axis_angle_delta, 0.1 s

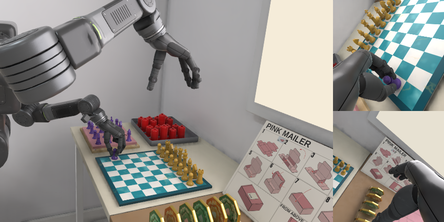R 433 -344 412, 5 0 -100, 100 0 5, 96, tips 15 -12 123, 21 106 124, 4 106 125, -13 107 122, -28 104 102. L 402 66 38, 4 -2 -100, -87 49 -4, 5, tips 15 -36 124, 24 -56 126, 6 -55 126, -10 -43 56, -22 -42 51. Base. Camera 88 -1032 565, 42 86 -28, 91 -42 7

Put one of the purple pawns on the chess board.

right position: 0.0 0.0 0.0; thumb: 0.0 0.0 0.0
left position: 0.0 0.0 -0.2; gripper: 0.7; thumb: 0.0 0.0 0.0; index: -0.1 -0.1 0.0; middle: 0.0 -0.1 0.0; ring: 0.0 0.1 0.0; little: 0.1 0.1 0.1
base: 0.0 0.0 0.0
